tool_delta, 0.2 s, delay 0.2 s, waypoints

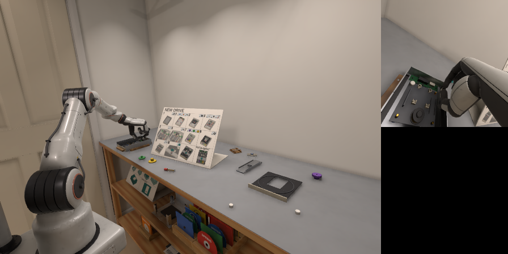R -349 369 1277, 22 97 12, 83 -25 49, 0, tips 24 52 155, 26 79 157, 9 62 94, -14 59 84, -30 58 76. Base. Camera 419, -2 23 97, 100 7 0

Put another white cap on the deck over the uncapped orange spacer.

R511497520499502500501t501504499i501497498m500500501r500500500l500500501 B500500500
